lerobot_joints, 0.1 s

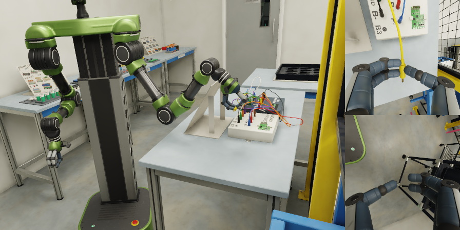R joints 0 -43 135 0 -99 -1, 258 -220 763, 55 1 -84, 84 0 55, 20, tips 0 -19 129, 12 18 130, -12 18 131. L joints 62 27 116 1 -91 165, 328 725 1049, -2 28 -96, 64 74 21, 5, tips 0 11 127, 12 -11 131, -12 -11 131. Torso joints 570. Base. Camera 1523 430 1505, -93 -1 -36, 2 100 -7
{"right_j1.pos": 0.5, "right_j2.pos": -43.2, "right_j3.pos": 135.4, "right_j4.pos": 0.1, "right_j5.pos": -99.0, "right_j6.pos": -0.9, "right_grip.pos": 16, "right_thumb_x.pos": 0.0, "right_thumb_y.pos": -19.0, "right_thumb_z.pos": 129.4, "right_index_x.pos": 11.5, "right_index_y.pos": 18.4, "right_index_z.pos": 130.4, "right_middle_x.pos": -11.5, "right_middle_y.pos": 18.1, "right_middle_z.pos": 130.6, "left_j1.pos": 61.8, "left_j2.pos": 27.2, "left_j3.pos": 116.4, "left_j4.pos": 1.1, "left_j5.pos": -90.6, "left_j6.pos": 165.0, "left_grip.pos": 4, "left_thumb_x.pos": 0.0, "left_thumb_y.pos": 11.0, "left_thumb_z.pos": 127.4, "left_index_x.pos": 11.5, "left_index_y.pos": -10.8, "left_index_z.pos": 130.7, "left_middle_x.pos": -11.5, "left_middle_y.pos": -10.7, "left_middle_z.pos": 130.9, "t1.pos": 569.8, "forward.pos": 0.0, "left.pos": 0.0, "turn_left.pos": 0.0}

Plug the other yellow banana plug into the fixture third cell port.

{"right_j1.pos": 0.6, "right_j2.pos": -43.2, "right_j3.pos": 135.4, "right_j4.pos": 0.1, "right_j5.pos": -99.0, "right_j6.pos": -0.9, "right_grip.pos": 16, "right_thumb_x.pos": 0.0, "right_thumb_y.pos": -19.4, "right_thumb_z.pos": 129.6, "right_index_x.pos": 11.5, "right_index_y.pos": 19.0, "right_index_z.pos": 130.8, "right_middle_x.pos": -11.5, "right_middle_y.pos": 18.4, "right_middle_z.pos": 130.7, "left_j1.pos": 59.5, "left_j2.pos": 23.9, "left_j3.pos": 117.5, "left_j4.pos": -7.7, "left_j5.pos": -85.6, "left_j6.pos": 162.5, "left_grip.pos": 0, "left_thumb_x.pos": 0.0, "left_thumb_y.pos": 6.7, "left_thumb_z.pos": 125.0, "left_index_x.pos": 11.5, "left_index_y.pos": -5.8, "left_index_z.pos": 127.7, "left_middle_x.pos": -11.5, "left_middle_y.pos": -6.6, "left_middle_z.pos": 128.8, "t1.pos": 569.7, "forward.pos": 0.0, "left.pos": 0.0, "turn_left.pos": 0.0}
